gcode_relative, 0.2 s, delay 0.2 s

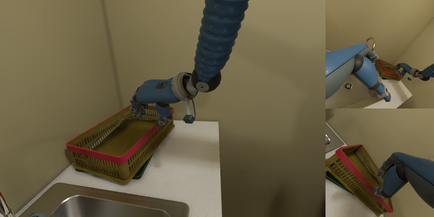R 755 -521 179, 33 -48 -81, 92 -2 39, 53, tips 27 35 198, 37 114 199, 7 114 200, -22 116 194. L 605 31 267, -7 -95 -31, -98 13 -17, 154, tips 26 17 196, 37 -167 198, 7 -168 200, -22 -169 194. Camera 504 100 468, 28 -89 -36, -96 -26 -9

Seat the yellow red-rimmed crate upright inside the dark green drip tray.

T1 G91 G1 X-0.3 Y-6.1 Z-23.8 A0.0 B0.0 C0.0 S43.3
T1 M100 (thumb) 0.2 1.7 0.0
T1 M100 (index) 0.0 -1.4 0.0
T1 M100 (middle) 0.0 -1.7 0.2
T1 M100 (ring) 0.0 -3.1 0.0
T2 G91 G1 X0.5 Y-0.7 Z-0.3
